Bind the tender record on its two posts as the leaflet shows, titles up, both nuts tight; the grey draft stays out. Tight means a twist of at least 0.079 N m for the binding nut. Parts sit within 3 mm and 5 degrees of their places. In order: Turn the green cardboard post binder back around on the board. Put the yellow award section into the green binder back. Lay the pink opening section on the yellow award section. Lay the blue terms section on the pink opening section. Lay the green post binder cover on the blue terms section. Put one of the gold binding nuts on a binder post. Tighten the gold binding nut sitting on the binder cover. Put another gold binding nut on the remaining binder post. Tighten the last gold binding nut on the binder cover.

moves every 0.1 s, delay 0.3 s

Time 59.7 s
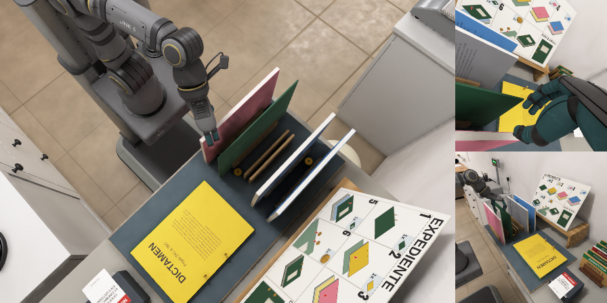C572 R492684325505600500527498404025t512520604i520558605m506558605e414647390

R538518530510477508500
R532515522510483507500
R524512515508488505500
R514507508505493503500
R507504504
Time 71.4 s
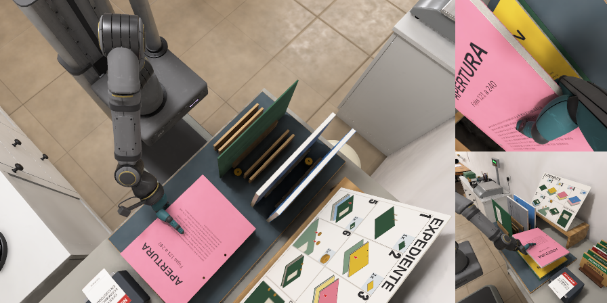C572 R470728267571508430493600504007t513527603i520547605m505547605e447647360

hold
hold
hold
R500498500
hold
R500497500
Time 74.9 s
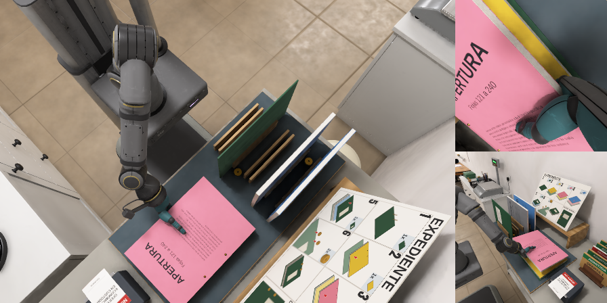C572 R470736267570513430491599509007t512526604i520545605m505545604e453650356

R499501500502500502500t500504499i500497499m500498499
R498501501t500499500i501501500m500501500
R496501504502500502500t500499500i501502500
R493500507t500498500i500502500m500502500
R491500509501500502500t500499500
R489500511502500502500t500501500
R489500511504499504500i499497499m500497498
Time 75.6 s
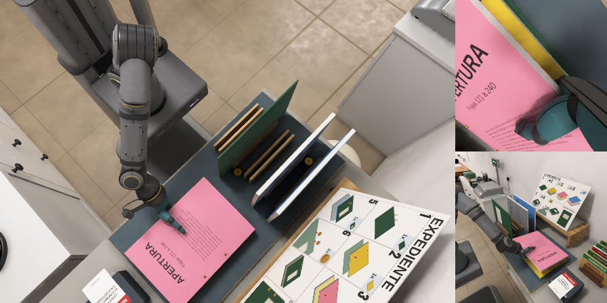C572 R469736268570515430490599511012t512524604i521549605m505550605e452650356

R490500511506499505500i499496499m500496498
R490501510508500507500t500501500
R490503510510500509500i499495498m499495498
R491504509511500511500i499495498m499495497
R490505509511500512500i499495498
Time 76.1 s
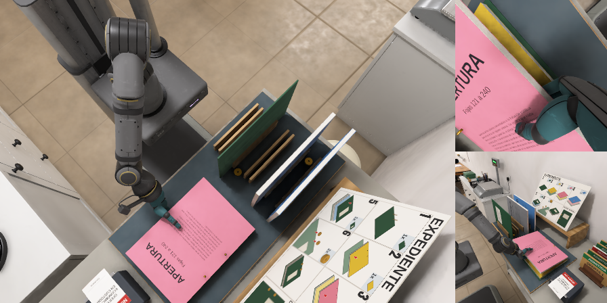C572 R465737272569522431485598515012t512525604i520550606m505550605e449648359

R490505509511500511500
R489505510509500509500
R488505511508500507500
R488505511506500506500i500496499
R489504511505500505500m501497499
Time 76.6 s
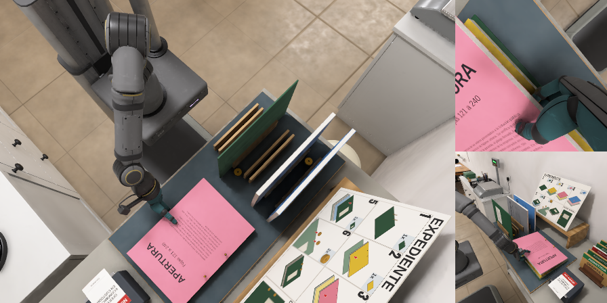C572 R462739275565540435472592528010t512525604i520548604m504548603e450648361

R489504511504500503500t501502500
R489503511t501503499
R489503511
R492502508
Rt500501500i500501499m500501500
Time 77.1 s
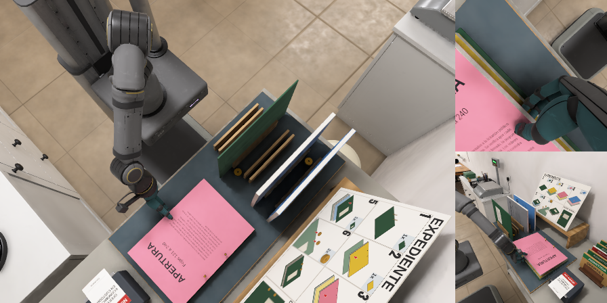C572 R458741279562547438466588533011t512524604i520547605m505548604e450647362

R498501502t500500501i500507501m500506502
Rt500499501i500508502m500507502
hold
hold
R500496500500499501500t500498500i500504500m500504501
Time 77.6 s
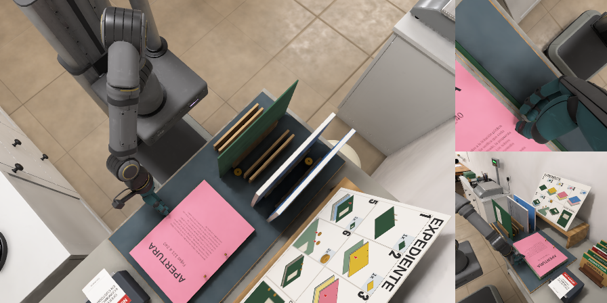C572 R455742282562548438466588534010t513526604i520549604m505549604e448646363

R499491501t500495500i500506500m500506500
R500481502502495504500t500495500e492496513
R502470502504491507500e493496516
R507458500507483512500e504499516
R512448498509476518500e515502511
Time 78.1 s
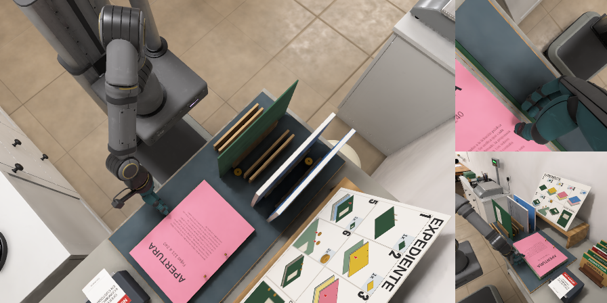C572 R455740282563549439465587534023t513522604i520557605m505557605e446646365

R517441496512469523500
R522438495513465527500
R528439496513463530500
R534442499510463531500
R541448503506463533500
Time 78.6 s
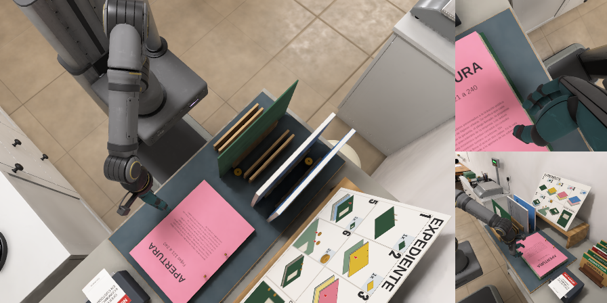C572 R459724282565565461441576529025t513520604i520558605m505558605e448646369

R547453507502463534500
R552458511498463535500
R556461514496463535500
R558463516494463534500
R559465516493463533500
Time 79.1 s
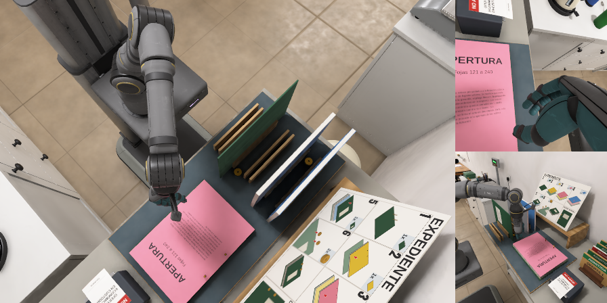C572 R473703285538593495407537494025t513520604i520558605m505558605e463651368

R559469514493461530500
R559473512493459526500
R559480508494456519500
R558485504496454512500
R557489500497451506500
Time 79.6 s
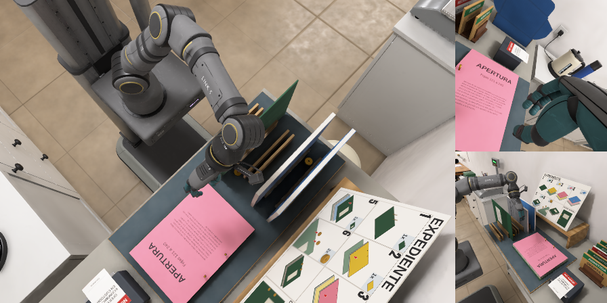C572 R491691290502600495412499452025t513520604i520558605m505558605e470656373

R557492497499450503500
R557493496499449501500
R557494496500449500500
R557494496500449499500
R557495496500449499500
